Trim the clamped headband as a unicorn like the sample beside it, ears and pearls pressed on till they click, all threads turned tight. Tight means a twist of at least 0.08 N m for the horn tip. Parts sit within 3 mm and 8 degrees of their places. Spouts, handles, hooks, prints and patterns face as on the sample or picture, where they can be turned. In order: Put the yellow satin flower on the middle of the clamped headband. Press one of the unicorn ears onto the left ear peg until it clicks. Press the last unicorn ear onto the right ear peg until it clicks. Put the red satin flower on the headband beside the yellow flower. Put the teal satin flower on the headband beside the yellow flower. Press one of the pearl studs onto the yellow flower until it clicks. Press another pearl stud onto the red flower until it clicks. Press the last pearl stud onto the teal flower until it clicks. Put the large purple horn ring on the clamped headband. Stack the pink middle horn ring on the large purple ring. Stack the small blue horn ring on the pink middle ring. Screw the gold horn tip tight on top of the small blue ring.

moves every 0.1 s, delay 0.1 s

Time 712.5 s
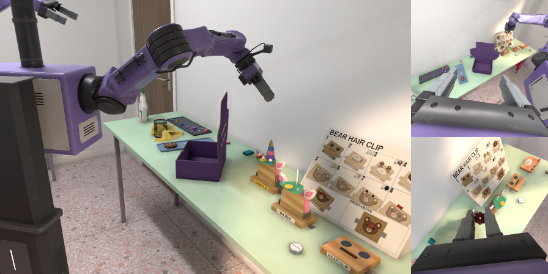C519 R556559525561579489481501402024e479512459 L364498605588547500492515401094e260520564

hold
hold
R502507496500502500500
R504516493500504500500
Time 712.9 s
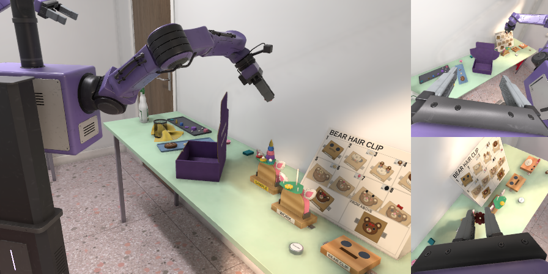C519 R556559525561579489481501402024e479512459 L364498605588547500492515401094e260520564

R507530487500508500500
R510542481500512500500
R512551476500515500500e510510504
R513556474500516500500e512511506
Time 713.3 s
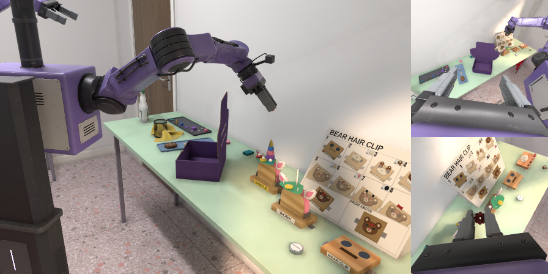C519 R558567522560579485474501403024e481514459 L364498605588547500492515401094e260520564

R513558473500516500500e513512508
R513559473500516500500e516516509
R513559472499516500500e517518510
R513559472500517500500e518520512
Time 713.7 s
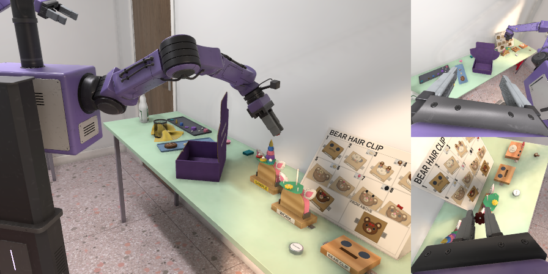C519 R563588512555579473455501411024e485518461 L364498605588547500492515401094e260520564

R513559472500517500500
R512557474500516500500
R510552478500514500500
R508545482500511500500
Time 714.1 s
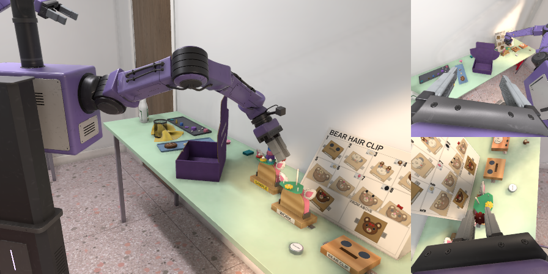C519 R567605504550579464441501420024e491525465 L364498605588547500492515401094e260520564

R505535488500507500500
R503525494
R501514498
hold
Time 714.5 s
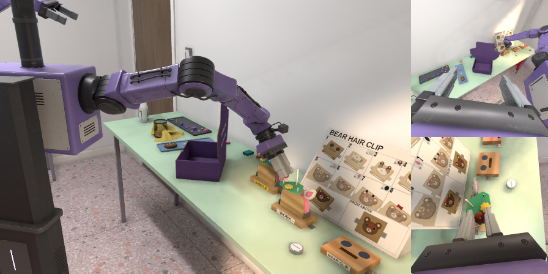C519 R569619499546579459433501426024e495532468 L364498605588547500492515401094e260520564

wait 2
R499500500
R499501501499500500500
R499503501
R499504501e502499505
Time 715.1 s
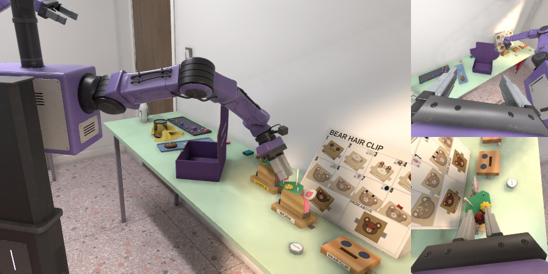C519 R569620499546579459433501426024e495533469 L364498605588547500492515401094e260520564

hold
hold
hold
hold
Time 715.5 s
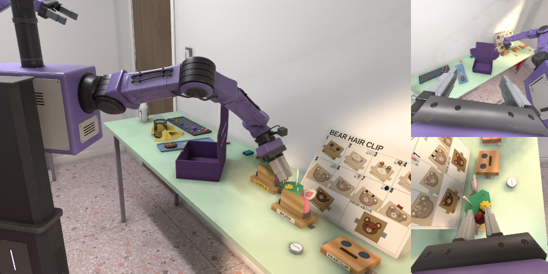C519 R569621499546579459433500426024e496533470 L364498605588547500492515401094e260519564

R500500501
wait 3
R500502500
R499503500
R500505500
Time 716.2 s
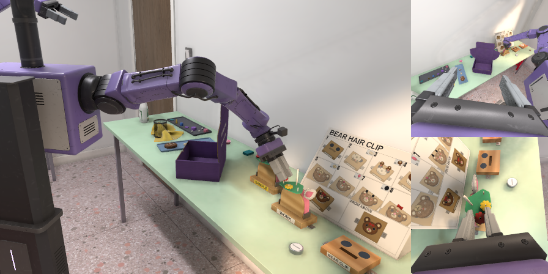C519 R569621500546579459433500426024e496533470 L364498605588547500492515401094e260519564

R500506500
hold
hold
hold
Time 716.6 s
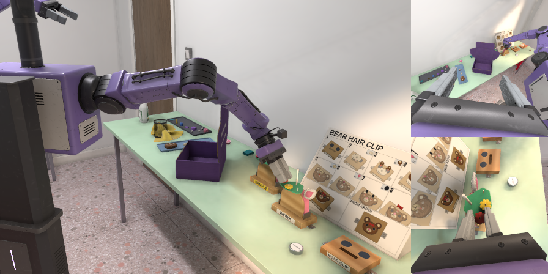C519 R569623500546579459433500426024e496534470 L364498605588547500492515401094e260519564

hold
R499502500
R499503500
hold
R500502500
hold
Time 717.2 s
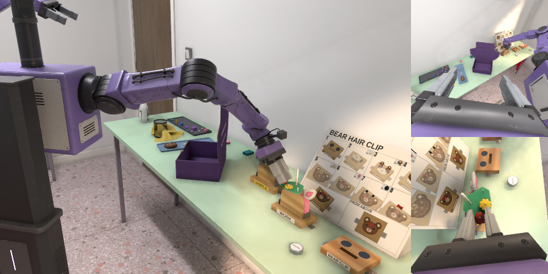C519 R568624500546579459433500426024e496534471 L364498605588547500492515401094e260519564

hold
R500500500500500500507
hold
hold
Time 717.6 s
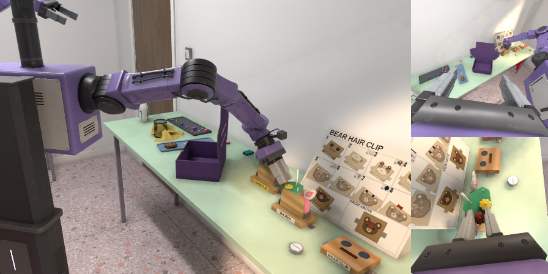C519 R568624500546579459433500426026e496534471 L364498605588547500492515401094e260519564

hold
hold
hold
R496493504
R492485508
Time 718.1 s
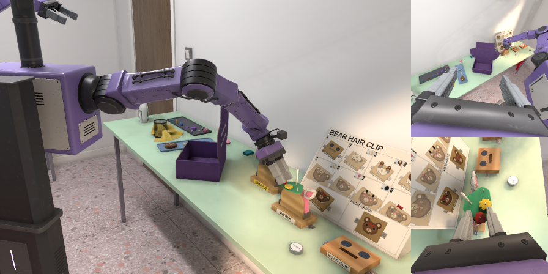C519 R568624500546579459433500426031e496534471 L364498605588547500492515401094e260519564

R488475514500498500500
R486469520500495500500
R487464527500489500500
R489461533500483500500e490483491
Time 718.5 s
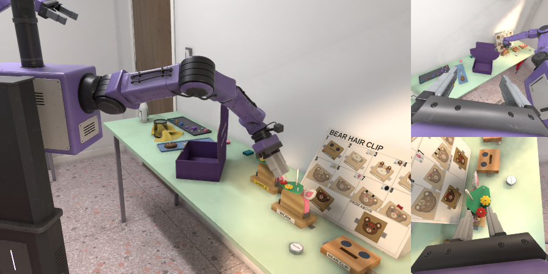C519 R565618503547579460434500425031e495531469 L364498605588547500492515401094e260519564

R491459536500479500500e490482493
R492459538500477500500
R492459539500476500500
R491459539500476500500
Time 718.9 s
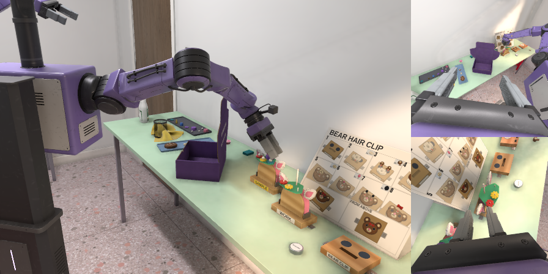C519 R562605515554579470451500413031e492526466 L364498605588547500492515401094e260520564

R491459539500476500500
R491459538500476500500e493491495
R491459539500476500500e494492496
R491459539500476500500e495493497
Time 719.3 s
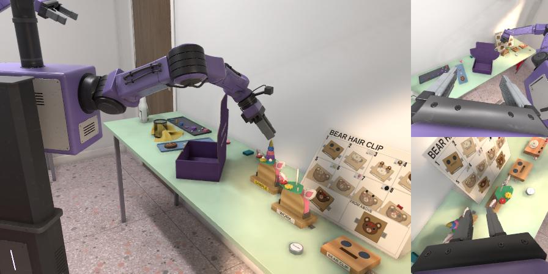C519 R559593526559579484473500404031e489523464 L364498605588547500492515401094e260520564

R490459540500476500500e497497498
R490459540501476500500e499499499
R490459539501477500500e500500501
R490459538501477500500e502501503
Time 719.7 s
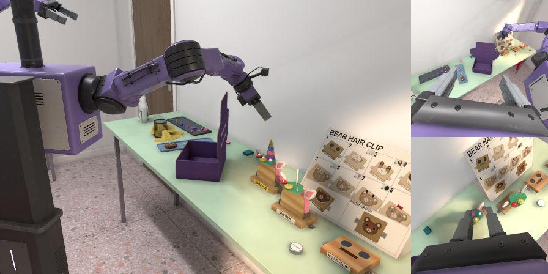C519 R556578540562579502504500400031e488521463 L364498605588547500492515401094e260520564

R490461537500478500500e504502505
R490464534500479500500e505503506
R492471527500483500500e505503506
R494480520500488500500e504502505
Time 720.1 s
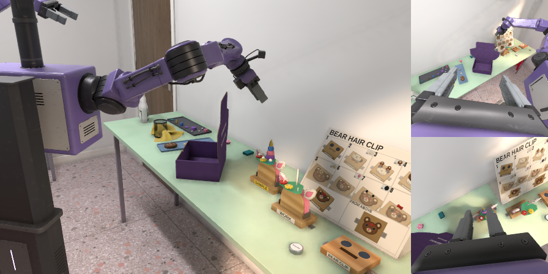C519 R552565552559579518529500404031e489522465 L364498605588547500492515401094e260520564

R497488511500493500500
hold
hold
hold
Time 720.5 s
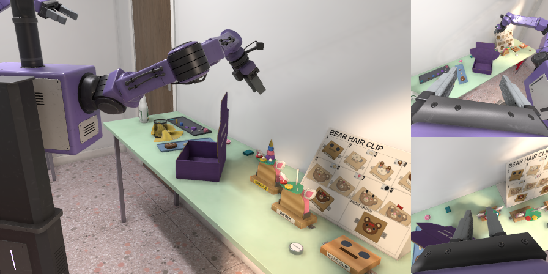C519 R551560558557579524539500408031e490522466 L364498605588547500492515401094e260519564

R500500500
hold
B502500502
B509500509
B519500518
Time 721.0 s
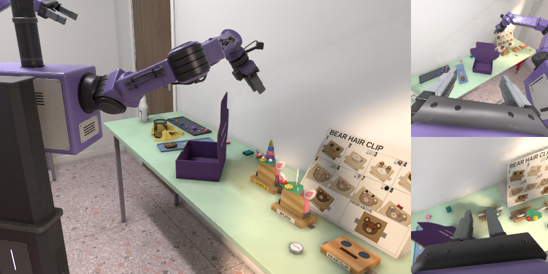C519 R551559559556579525540500408031e490522467 L364498605588547500493515401094e259519564

R499501503500500500500 B530501525
R499501506 B539500528
B548501536
R500501503 L500501502 B556501545
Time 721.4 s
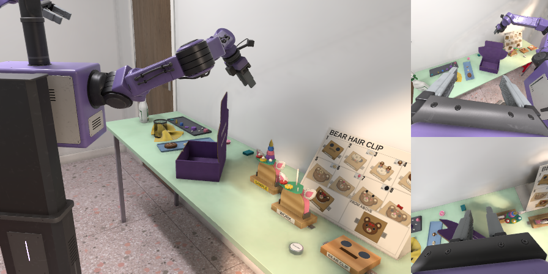C519 R545559585554579530548501412031e494522489 L355498614588547508502515401094e255519564

R499500502 B562502555
L497501502 B567502560
R497499503 B570502566
B573503570
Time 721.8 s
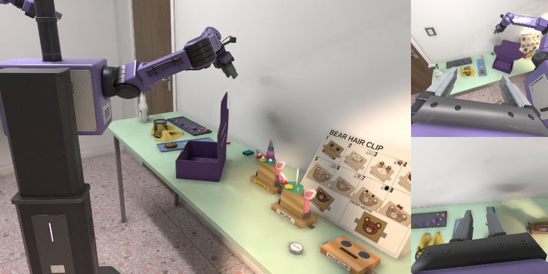C519 R528560645547579539563501422031e495522533 L336498638585547524519515403094e247520569

R499500501 L498500500 B573503573
B572503573
B569503570
B565503568
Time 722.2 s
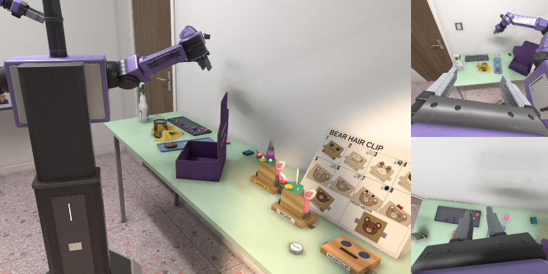C519 R497560704539579548577500436031e487522588 L309498659578547540538515409094e237520573

B560502563
B553502554
B545501547
L502499498 B536501539
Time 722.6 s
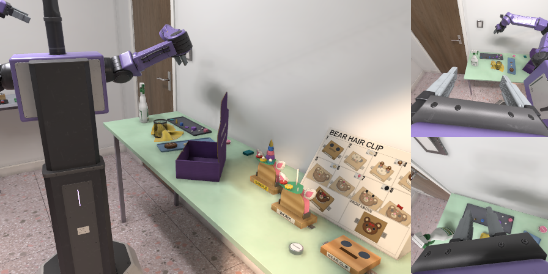C519 R466560742531579553586500449031e471522632 L287498670572547552551514416094e227520575

R502498496 B526500528
B516500518
R504499496 L503499498
hold
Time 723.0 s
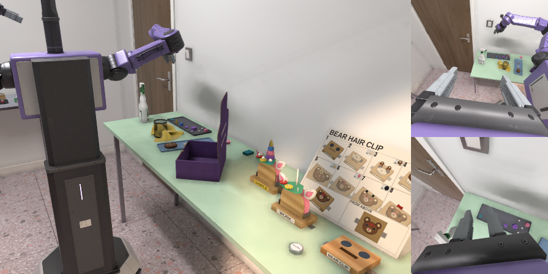C519 R446560761527579555590500456031e461522652 L275499675567547557558514420094e223520574

hold
hold
hold
hold
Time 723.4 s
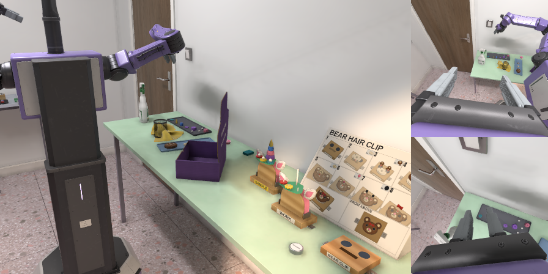C519 R447560761526579556590501456031e461522652 L276498674567547558559515420094e223519574

hold
hold
R501509500500498500500
R500520501500495500500
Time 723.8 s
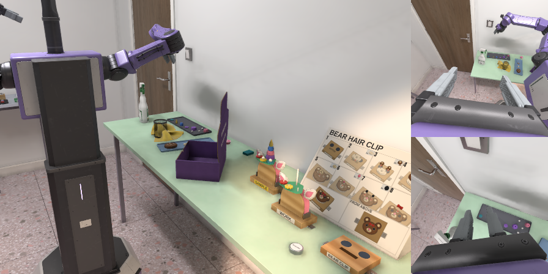C519 R447560761527579556590501456031e461523652 L275498674567547558559515420094e223519574

R500537503500490500500
R500550504500486500500e506513494
R500561504500483500500e506514495
R500567504500481500500e505513498
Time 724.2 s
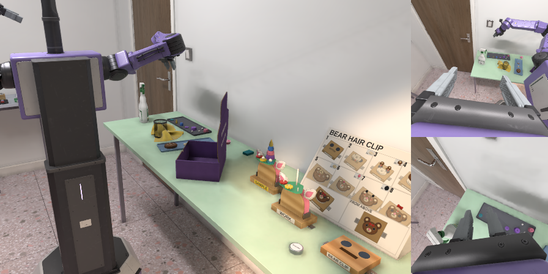C519 R447572762520579558594500467031e463526651 L275498674567547558559515420094e223520574

R499569504500481501500
R499570504500480501500
R500570504500481500500
R500570503500481500500e501517513
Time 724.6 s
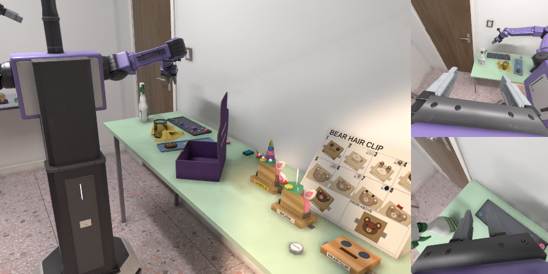C519 R446594764507579561599501488031e464531651 L275498674567547558559515420094e223519574

R501569503500481500500e500518516
R501569503500481500500e498519521
R500569503500481500500e497523524
R500568503500481500500
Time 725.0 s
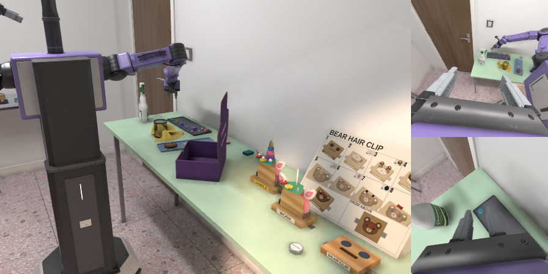C519 R447617765493579561600501510031e465537656 L275498674567547558559515420094e223520574

R499564505500483500500
R499557507501485500500
R498544510
R497530510
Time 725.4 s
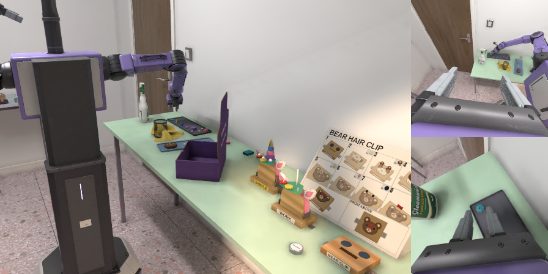C519 R446638767482579558596501528031e463546664 L275498674567547558559515420094e223520574

R498516508
hold
hold
hold
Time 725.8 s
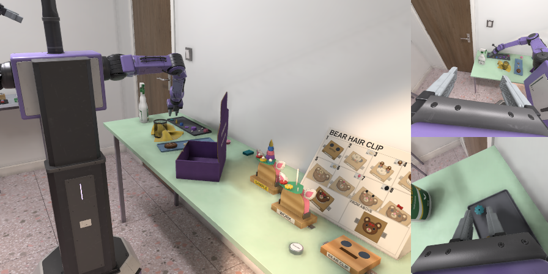C519 R446644769480579558595501531031e461551669 L275498674567547558559515420094e223520574

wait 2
R498506505
R496513510
R493520515
R493522517499500500500
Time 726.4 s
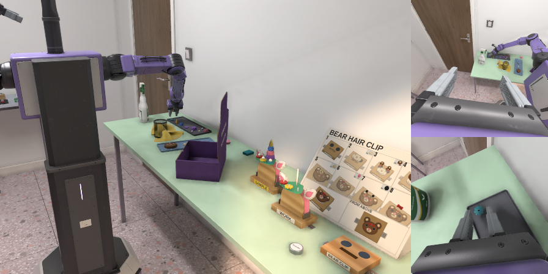C519 R445645770480579558595501531031e460552671 L275498674567547558559515420094e223520574

R494520515
R496515511
R498509506
hold
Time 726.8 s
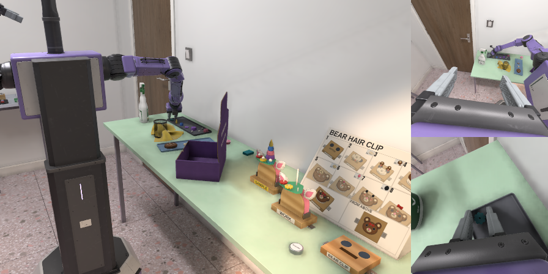C519 R443652775480579558595501531031e455556678 L275498674567547558559515420094e223520574

hold
hold
hold
R500501501500500500493
hold
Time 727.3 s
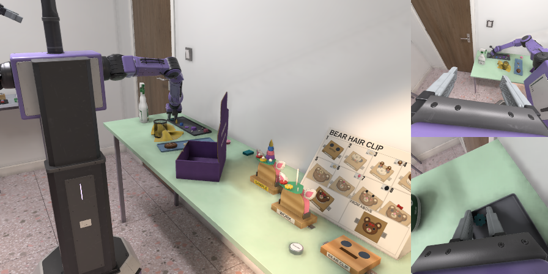C519 R443653776481579558595501531031e455557679 L275498674567547558559515420094e223520574

R500501500
hold
hold
hold
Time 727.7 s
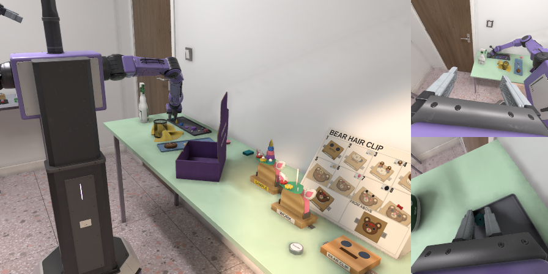C519 R443653776481579558595501531024e455557679 L275498674567547558559515420094e223520574

hold
hold
R500492500
R500482500
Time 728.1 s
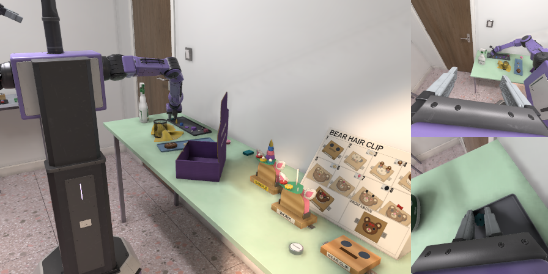C519 R443653776481579558595501531024e455557679 L275498674567547558559515420094e223520574

R500481500
hold
R500495499
hold
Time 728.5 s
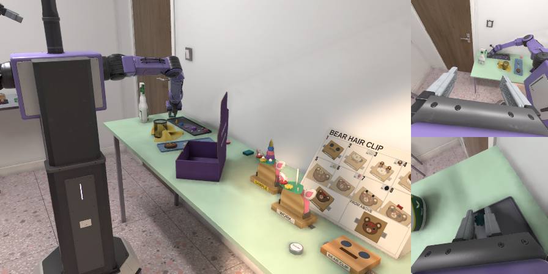C519 R443648776481579558595501531024e456555676 L275498674567547558559515420094e223520574

hold
hold
R500501500
R500499500500501500500
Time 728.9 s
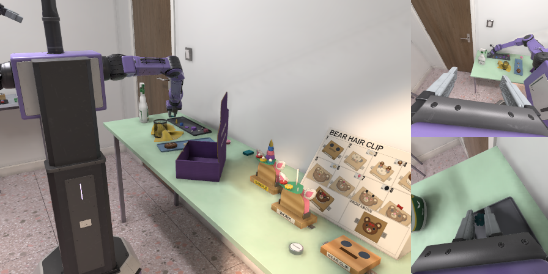C519 R443648776481579558595501531024e457555676 L275498674567547558559515420094e223520574

R500485498
R502466495501502500500
R505448490501503500500
R508438485500504500500
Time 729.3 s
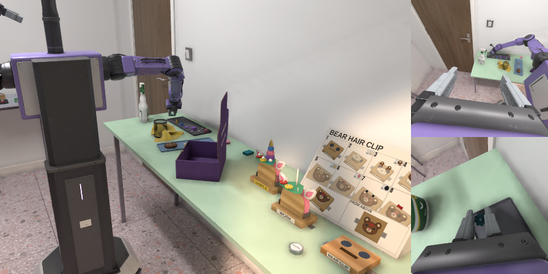C519 R443644776481579558595501530024e458554674 L275498674567547558559515420094e223520574

R509433483500505500500
R510432482500505500500e514478462
R509432482500506500500
R509432482500505500500
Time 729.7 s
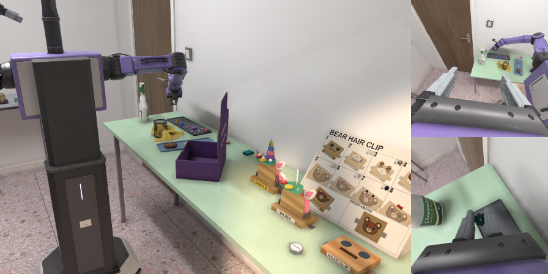C519 R446624770484579559597501525024e464547661 L275498674567547558559515420094e223520574

R508431482500505500500
R509431481500505500500
R509432481499505500500e503484471
R509432481499505500500e501483474
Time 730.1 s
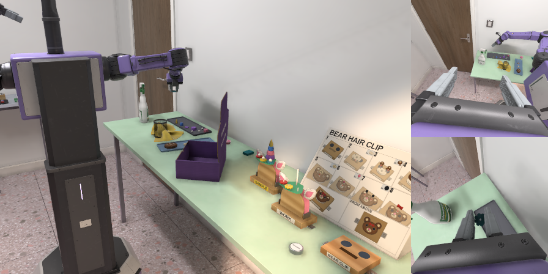C519 R449604765488579560598501519024e467541650 L275498674567547558559515420094e223520574

R509432482499505501500e500484476
R509432482500505501500e499485479
R508435482500505501500e498486482
R508440483500504500500e497485487
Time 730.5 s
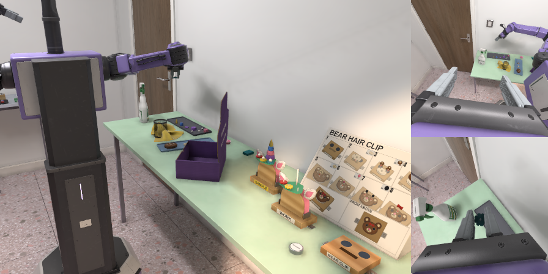C519 R452579758492579561599501512024e467536642 L275498674567547558559515420094e223520574

R506452487500503500500
R504465491500502500500
R502481495
hold
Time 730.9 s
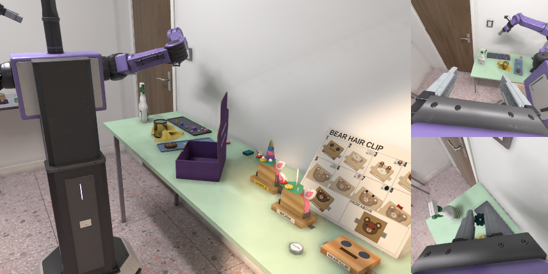C519 R455563754494579561600501508024e466532637 L275498674567547558559515420094e223520574

hold
hold
hold
B498500498
B492500492
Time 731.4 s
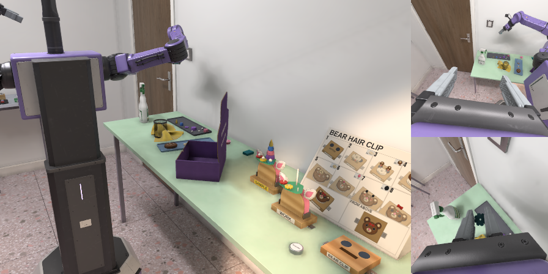C519 R455560753495579561600501508024e466532637 L275498674567547558559515420094e223520574

B482500481
B472501469
R504498495 L504498496 B462502457
R505498495 B454502449
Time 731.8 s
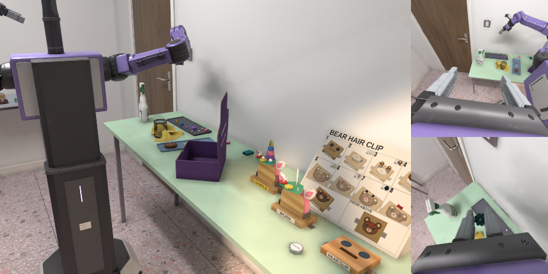C519 R463560745497579561600501504024e471532628 L280499672569547555556514418094e226520573

B446503443
R501499498 B440504437
R500499498500501500500 B434505430
L501499497 B430505428
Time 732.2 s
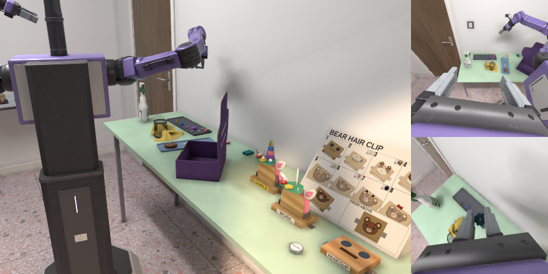C519 R491560712505579561600501491024e484532590 L300498664575547546545515412094e234520574

B427506425
B425506424
B425506424
L498500500 B426506428
